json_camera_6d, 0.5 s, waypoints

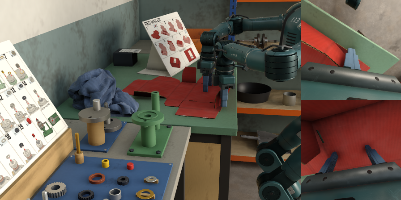R 252 -62 1626, 2 94 35, -33 33 -88, 80. L 276 13 1391, 4 94 35, 9 35 -93, 0. Base. Camera 523, -3 -94 -34
{"right": {"position": [0.252, -0.062, 1.626], "rotation": [0.944, 0.094, -0.315, -0.328, 0.334, -0.884], "gripper": 0.080}, "left": {"position": [0.276, 0.013, 1.391], "rotation": [0.995, -0.068, 0.073, 0.092, 0.346, -0.934], "gripper": 0.000}, "base": [0.000, 0.000, 0.000]}

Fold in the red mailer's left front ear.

{"right": {"position": [0.252, -0.049, 1.632], "rotation": [0.944, 0.090, -0.317, -0.328, 0.333, -0.884], "gripper": 0.080}, "left": {"position": [0.246, -0.013, 1.466], "rotation": [0.949, 0.072, -0.307, -0.313, 0.339, -0.887], "gripper": 0.000}, "base": [0.000, 0.000, 0.000]}
